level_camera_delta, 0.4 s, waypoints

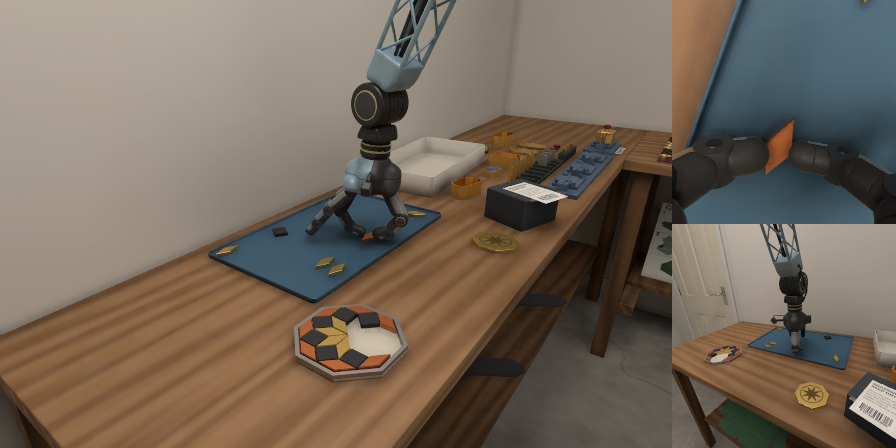R 59 427 903, -7 100 2, -96 -8 26, 13, tips 0 -23 158, 30 116 164, 0 13 160, -30 114 165. Camera 445, -1 41 91, 100 2 0

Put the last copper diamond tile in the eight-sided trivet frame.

R502463455500494500487t500501500i500497502m500497498r500500500
